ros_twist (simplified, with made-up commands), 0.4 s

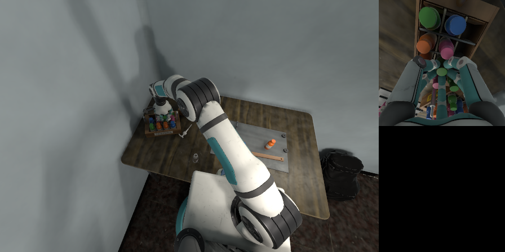R 526 470 105, 0 0 -100, 95 -32 0, 24, tips 0 -20 146, 19 -6 146, 12 16 146, -12 16 146, -19 -6 146. Base. Camera 9 204 923, 51 10 -86, 20 -98 0

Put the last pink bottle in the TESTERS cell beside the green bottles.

twist: {linear: {x: -0.004, y: -0.017, z: 0.090}, angular: {x: 0.00, y: 0.00, z: 0.00}}
gripper: {position: 0.027}
thumb: {thumb_x: 0.000, thumb_y: 0.000, thumb_z: 0.000}
index: {index_x: -0.003, index_y: 0.001, index_z: -0.001}
middle: {middle_x: 0.000, middle_y: 0.000, middle_z: 0.000}
ring: {ring_x: 0.000, ring_y: 0.000, ring_z: 0.000}
little: {little_x: 0.000, little_y: 0.000, little_z: 0.000}
cmd_vel: {linear: {x: 0.000, y: 0.000}, angular: {z: 0.000}}
